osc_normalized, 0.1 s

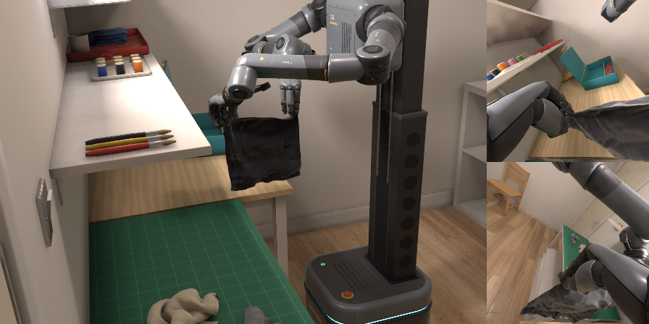R 375 181 1064, 5 11 -99, 36 92 12, 0, tips 13 43 124, 23 47 124, 6 51 125, -13 47 121. L 600 178 1055, -2 -28 -96, -35 90 -26, 0, tips 17 -43 121, 24 -56 124, 6 -54 123, -13 -53 121. Base. Camera 970 1757 1581, -24 -90 -38, -96 28 -6

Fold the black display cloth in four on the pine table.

[-0.007, 0.009, -0.006, -0.003, 0.005, 0.009, 1.00, 0.000, 0.000, 0.000, 0.000, 0.000, 0.000, 0.000, 0.000, 0.000, 0.000, 0.000, 0.000, -0.003, 0.006, 0.007, 0.000, -0.008, -0.010, 1.00, 0.000, 0.000, 0.000, 0.000, 0.000, 0.000, 0.000, 0.000, 0.000, 0.000, 0.000, 0.000, 0.000, 0.000, 0.000]
